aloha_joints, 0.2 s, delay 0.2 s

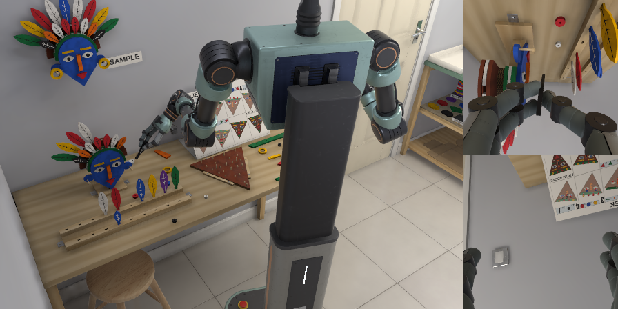R joints -1 23 135 25 -78 -76, 527 -239 1225, 77 19 -60, -15 98 12, 126, tips 0 -75 146, 12 74 147, -12 74 147. L joints 16 9 71 -39 -100 13, 446 471 984, -25 71 -66, -95 -32 0, 0, tips 0 8 145, 12 -7 146, -12 -8 146. Torso joints 930. Base. Camera -1028 451 1979, 79 -18 -58, -22 -98 1
[0.284, 0.149, 1.237, -0.683, -1.751, 0.223, 0.00, 0.000, 0.008, 0.145, 0.012, -0.007, 0.146, -0.012, -0.008, 0.146, -0.011, 0.396, 2.357, 0.428, -1.353, -1.327, 1.00, 0.000, -0.075, 0.146, 0.012, 0.074, 0.147, -0.012, 0.074, 0.147, 0.930, 0.000, 0.000, 0.000]

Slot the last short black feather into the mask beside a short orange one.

[0.479, 0.116, 0.823, -0.961, -1.600, 0.355, 0.00, 0.000, -0.012, 0.134, 0.012, 0.009, 0.139, -0.012, 0.008, 0.139, -0.012, 0.398, 2.358, 0.429, -1.352, -1.325, 1.00, 0.000, -0.075, 0.146, 0.012, 0.074, 0.147, -0.012, 0.074, 0.147, 0.930, 0.000, 0.000, 0.000]
